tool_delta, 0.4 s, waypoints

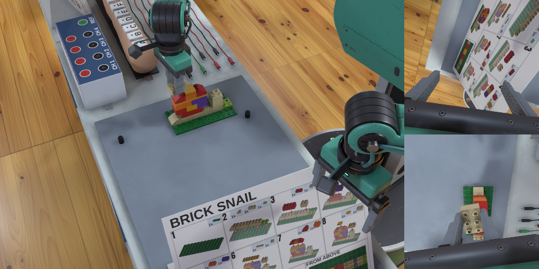R -98 844 914, 0 100 0, -55 0 84, 31. L 226 722 467, -1 100 0, -58 0 81, 110. Base. Camera 1020, -3 75 66, 100 3 0

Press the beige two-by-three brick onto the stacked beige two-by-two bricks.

R401500503500499512490 L500500500500499500500 B500500500
